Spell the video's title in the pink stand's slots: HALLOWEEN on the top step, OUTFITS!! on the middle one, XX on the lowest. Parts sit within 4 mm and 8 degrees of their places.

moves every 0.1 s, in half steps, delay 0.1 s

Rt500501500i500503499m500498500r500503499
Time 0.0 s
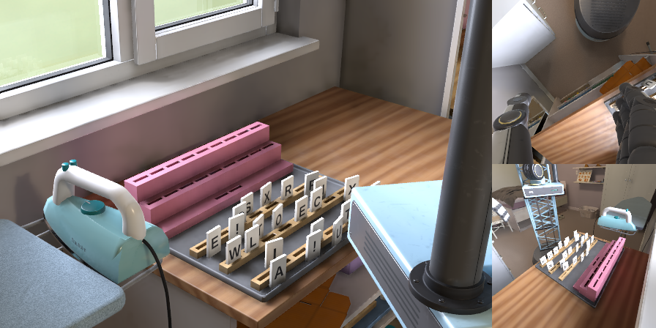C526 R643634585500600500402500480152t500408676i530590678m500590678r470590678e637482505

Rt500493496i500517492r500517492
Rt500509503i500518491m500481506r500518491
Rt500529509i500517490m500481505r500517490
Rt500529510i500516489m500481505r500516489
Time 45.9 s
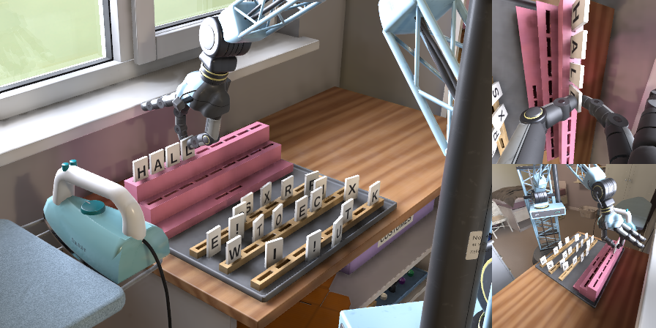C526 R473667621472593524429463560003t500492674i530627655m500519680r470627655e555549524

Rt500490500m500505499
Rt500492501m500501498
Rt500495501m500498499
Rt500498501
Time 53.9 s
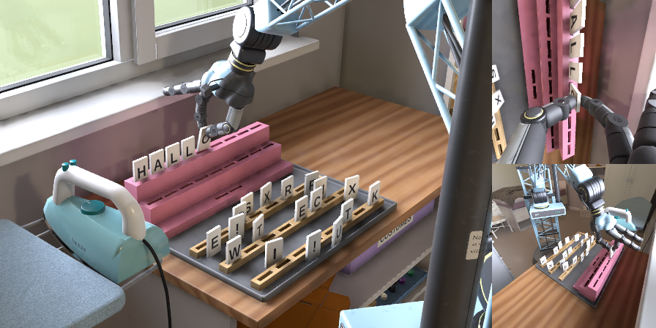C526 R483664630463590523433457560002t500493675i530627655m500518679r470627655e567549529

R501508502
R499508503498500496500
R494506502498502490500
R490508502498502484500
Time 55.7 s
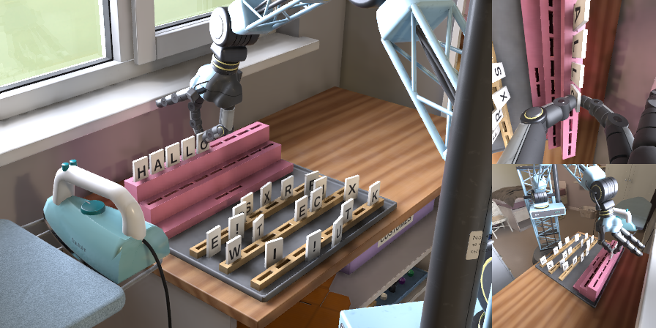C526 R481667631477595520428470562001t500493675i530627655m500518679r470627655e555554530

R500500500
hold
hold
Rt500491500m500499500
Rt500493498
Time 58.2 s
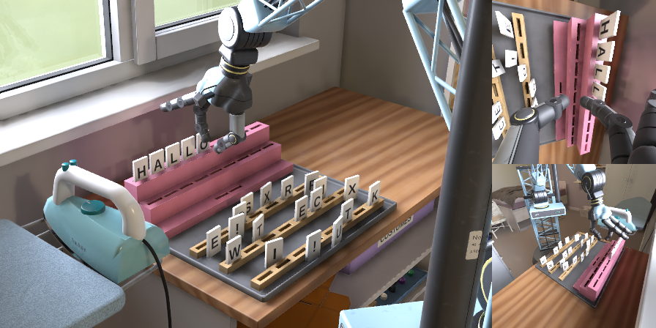C526 R486662606477595520428469562018t500479675i530627655m500521678r470627655e561538514

R525524394497500497500
R525528394
R524530392497500497500
R523532395
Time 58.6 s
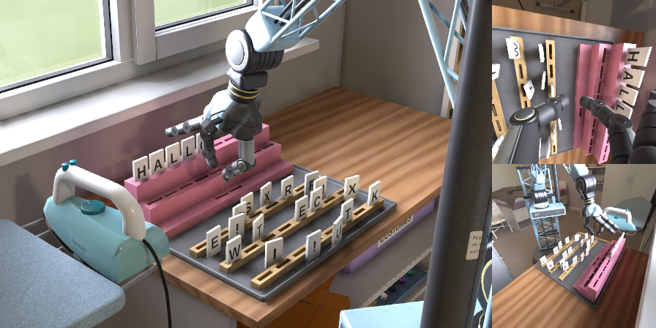C526 R491667584478596519428470562018t500479675i530627655m500521678r470627655e564530503

R523532395
R523534399
R522536406
R519534421
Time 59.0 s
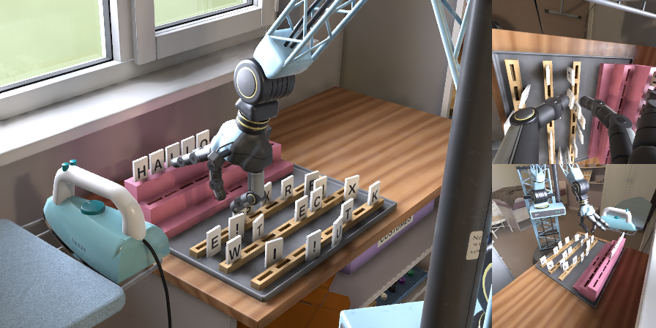C526 R496674563478596519428471563018t500479675i530627655m500521678r470627655e566525493

R515530437
R510524461
R504518479
R501510491499500498500
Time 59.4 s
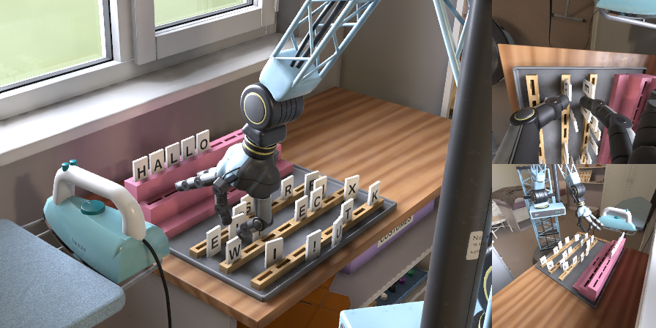C526 R499680551478596518428472563018t500479675i530627655m500521678r470627655e565523488

hold
R500500500
hold
hold
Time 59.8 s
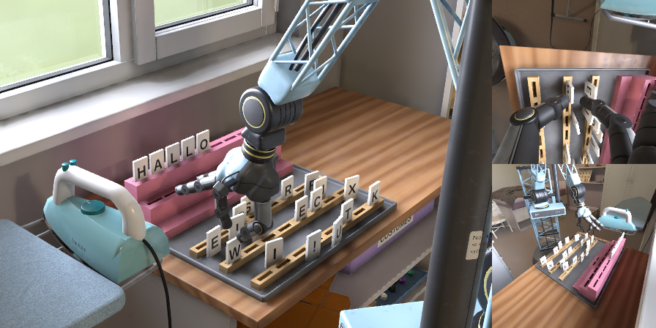C526 R499681551479596518427472563018t500479675i530627655m500521678r470627655e564524488

hold
R501510502
R501522502498498501500
R501532502
R501532502
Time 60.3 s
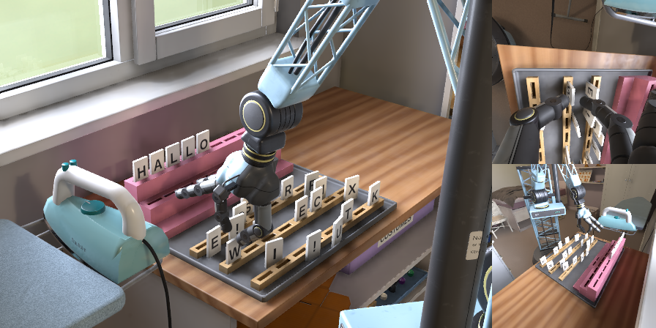C526 R499684551479596517427473562018t500479675i530627655m500521678r470627655e563524490

R500524500
R500516500
R500508500
hold
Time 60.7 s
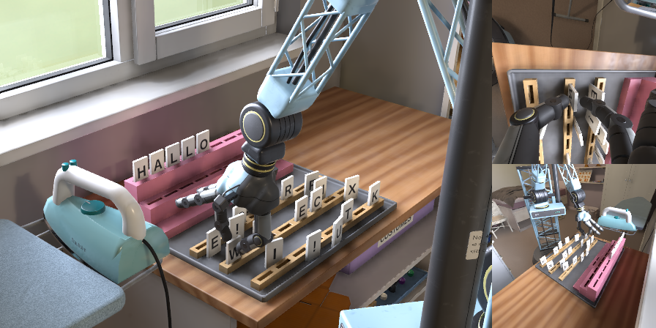C526 R499688551479596517427473562018t500479675i530627655m500521678r470627655e561527494

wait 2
R502500499t500512498m500494500
hold
Rm500493500
Rm500492499
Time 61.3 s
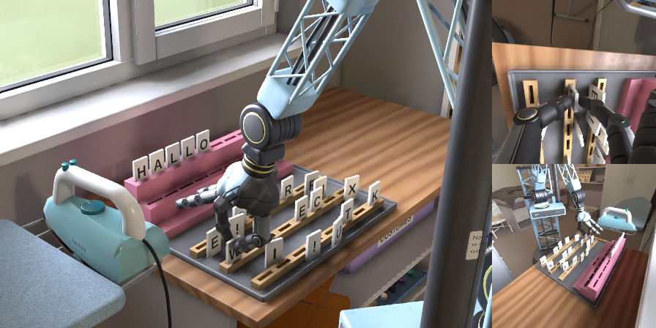C526 R499689551479596517427473562007t500487674i530627655m500517678r470627655e561527494

Rt500506499
Rt500508498m500492498
Rt500511498m500492498
Rt500511497m500491498
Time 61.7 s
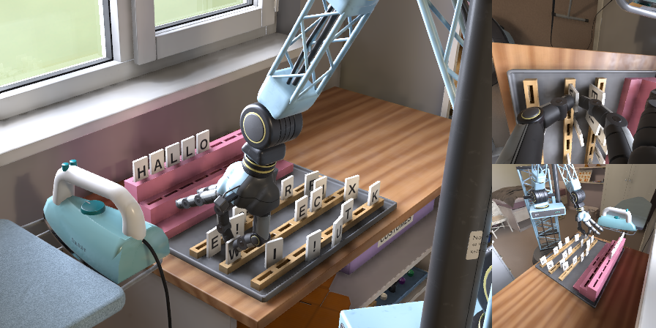C526 R499689551479596517427473562002t500490675i530627655m500515679r470627655e561527494

hold
Rt500509496
hold
hold
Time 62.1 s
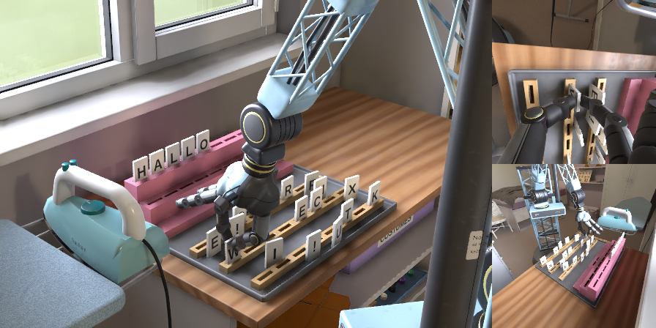C526 R499688551479596517427473562002t500492675i530627655m500517680r470627655e561527494

R500486500
R499468503
R499444518
R498434538
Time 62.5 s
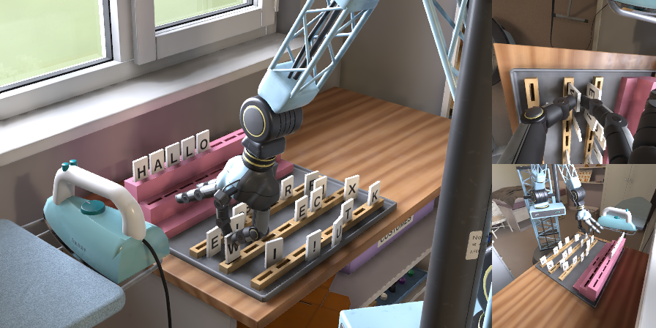C526 R499684551479596517427473562002t500492675i530627655m500517680r470627655e562526492

R498438568501500502500
R498450588502500504500
R497460601503500507500
R496464606504500509500
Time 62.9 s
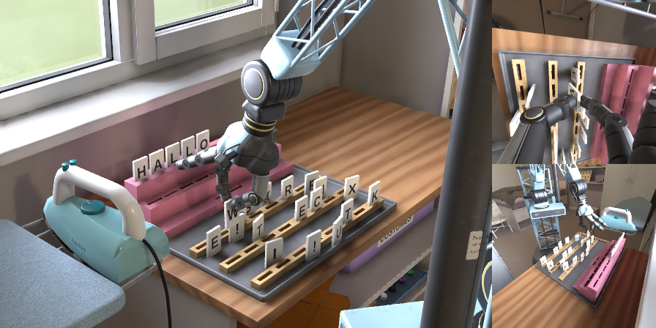C526 R498672566477596518427471562002t500492675i530627655m500517680r470627655e568524493

R496470606505500511500
R495474606505500513500
R495476606505500513500
R495476608508500514500
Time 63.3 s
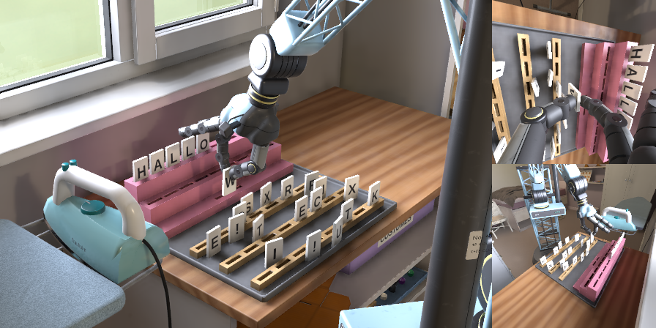C526 R497666588470593521430464561002t500492675i530627655m500517680r470627655e573528503

R493480609508500514500
R493484607505500513500
R491486608505500511500
R491488608506500508500e504542557
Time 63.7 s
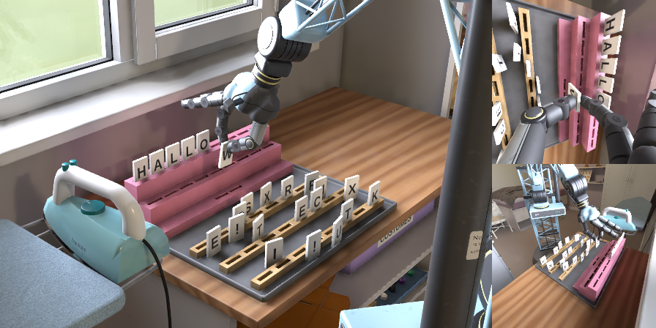C526 R495662610462590524433456559002t500492675i530627655m500517680r470627655e577534515

R487492603505500507500e495546554
R484496596e490548554
R485504582e488546548
R486506564e486540538
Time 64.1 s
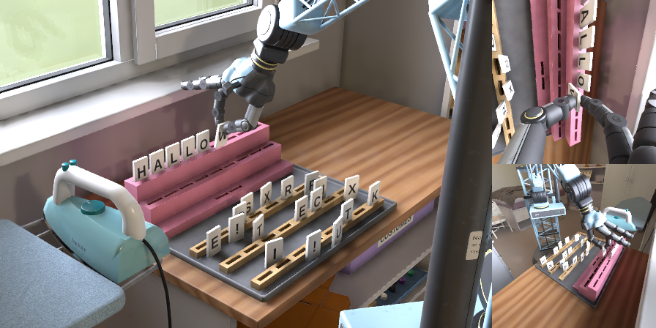C526 R493661631460588525434453558002t500492675i530627655m500517680r470627655e577544527

R486510540e487528525
R490512522e491518515
Re498506505
R500504500
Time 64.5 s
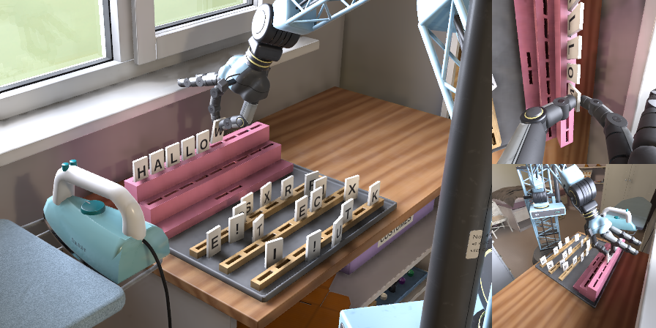C526 R490663639459588526434453558002t500492675i530627655m500517680r470627655e574551534

R500498500501500502500
hold
hold
hold
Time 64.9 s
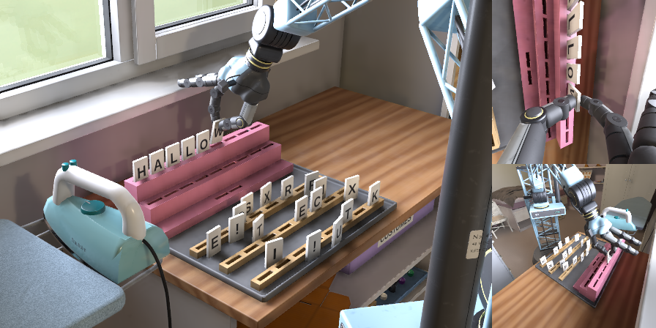C526 R490663639459587526434452558002t500492675i530627655m500517680r470627655e574551534

hold
R502500499
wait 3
R502502499501502502500
R504504500
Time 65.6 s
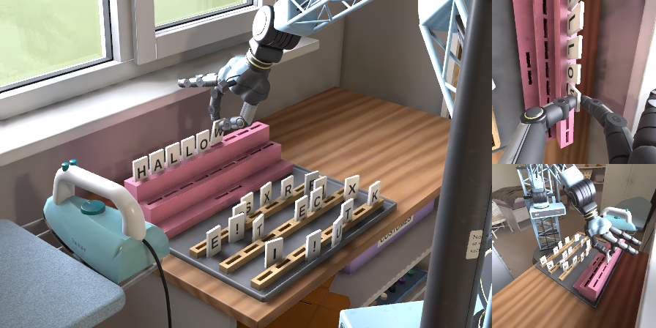C526 R490663639459587526435452558002t500492675i530627655m500517680r470627655e574551534

R504506500
R503508501
R501508502
R502508504501500497500
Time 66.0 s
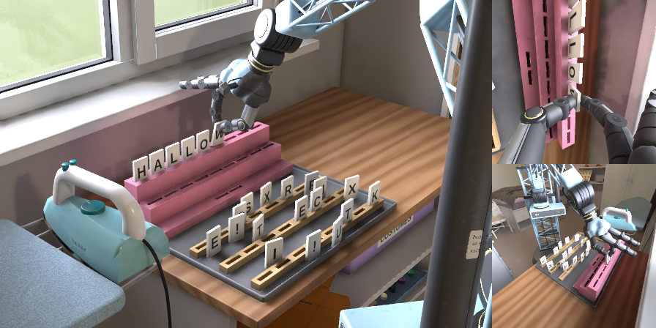C526 R491665639458587526435451559002t500492675i530627655m500517680r470627655e575551534

R497506503499502492500
R492506501497502488500
R487506501496500484500
R490508502497500482500
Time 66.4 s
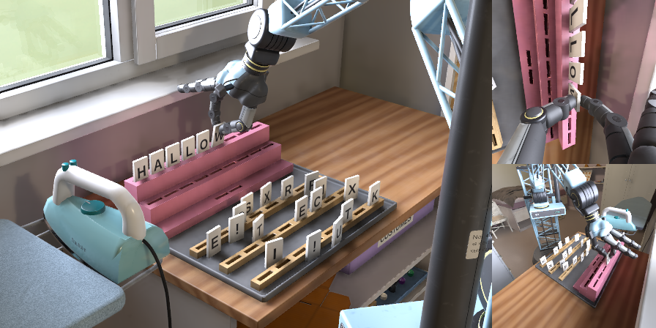C526 R490666639463589526433456560002t500492675i530627655m500517680r470627655e571552534

R490506502497502482500
hold
R498498501
hold
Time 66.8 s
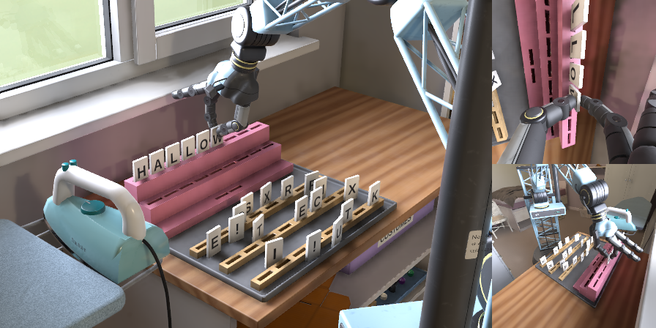C526 R489667640472593524430463561002t500492675i530627655m500517680r470627655e563555533

hold
hold
Rt500494500m500499500
R500500500t500491499m500499500
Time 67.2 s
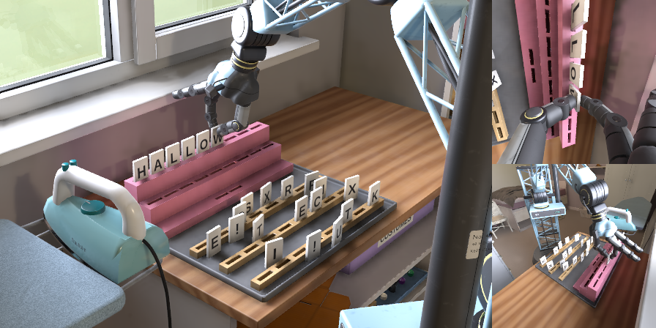C526 R489667640472593524430463561002t500492675i530627655m500517680r470627655e562555533

Rt500493498
Rt500491499
Rt500497501m500501500
Rt500500501
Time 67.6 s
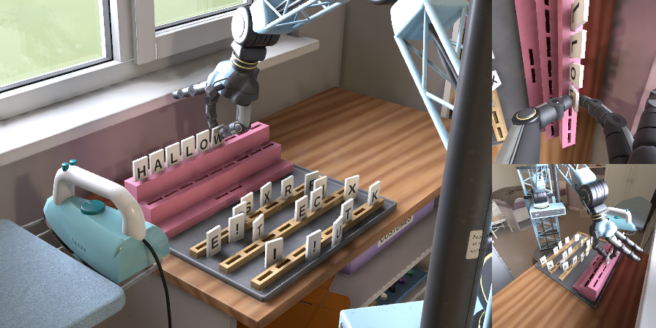C526 R489667640472593524430463561011t500483674i530627655m500517680r470627655e562555533

Rt500502501
Rt500500501m500501499
Rt500497501m500502498
hold
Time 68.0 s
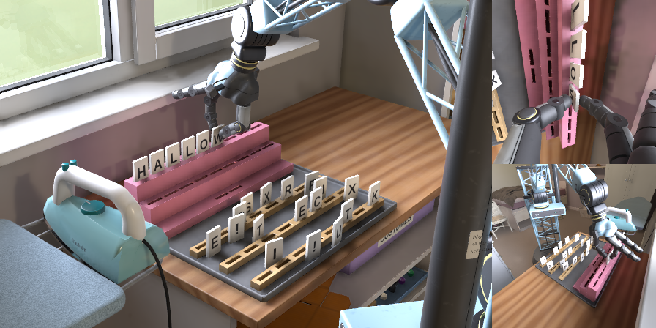C526 R489667640472593524430463561011t500483675i530627655m500518680r470627655e562555533

Rt500497500m500502499
Rt500498500
R500498500m500501500
R500486500
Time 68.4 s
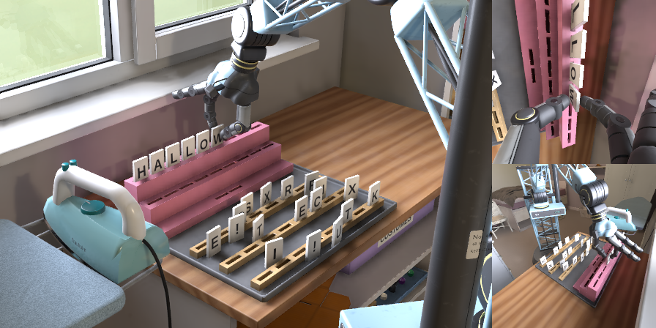C526 R489667640472593524430463561016t500480676i530627655m500520678r470627655e562555533

R500472496
R501462471
R499464442
R499482414499498498500
